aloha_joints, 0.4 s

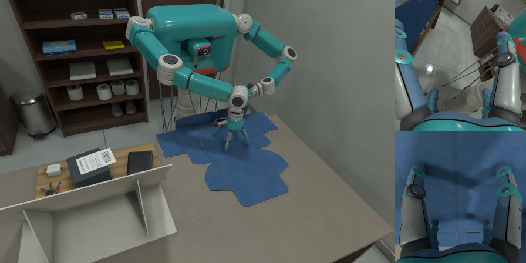R joints 84 11 -76 48 84 -81 -83, 551 -19 832, 1 0 -100, -71 71 -1, 126, tips 0 -73 124, 74 0 123, 0 73 123, -73 0 123. L joints 33 57 -55 114 -49 42 -94, 317 83 872, -17 -95 -27, -24 -23 94, 126, tips 0 73 123, 93 0 111, 0 -73 123, -73 0 123. Torso joints 410. Base. Camera 1186 -491 1531, -68 33 -65, 39 92 6
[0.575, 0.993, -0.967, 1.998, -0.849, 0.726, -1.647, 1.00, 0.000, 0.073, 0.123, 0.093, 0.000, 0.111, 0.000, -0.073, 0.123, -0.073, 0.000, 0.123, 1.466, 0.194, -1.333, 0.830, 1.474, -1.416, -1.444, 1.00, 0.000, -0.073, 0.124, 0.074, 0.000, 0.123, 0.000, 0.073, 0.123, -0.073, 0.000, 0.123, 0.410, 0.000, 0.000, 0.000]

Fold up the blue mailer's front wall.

[0.380, 1.159, -0.796, 1.943, -0.669, 0.954, -1.908, 1.00, 0.000, 0.073, 0.123, 0.073, 0.000, 0.123, 0.000, -0.073, 0.123, -0.072, 0.000, 0.123, 1.440, 0.193, -1.351, 0.845, 1.448, -1.373, -1.426, 0.93, 0.000, -0.071, 0.124, 0.056, 0.000, 0.128, 0.000, 0.066, 0.126, -0.070, 0.000, 0.124, 0.410, 0.000, 0.000, 0.000]
